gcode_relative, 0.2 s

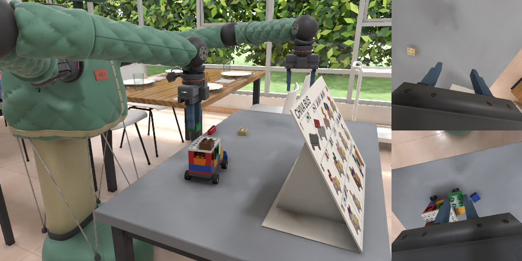R 596 -238 874, 0 0 -100, 13 99 0, 30. L 897 102 926, 0 0 -100, 100 -4 0, 67. Base. Camera 874 -1083 1154, -29 90 -32, 95 30 -2

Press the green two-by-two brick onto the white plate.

T1 G91 G1 X10.8 Y-31.7 Z18.2 A-0.1 B0.0 C1.6 S20.3
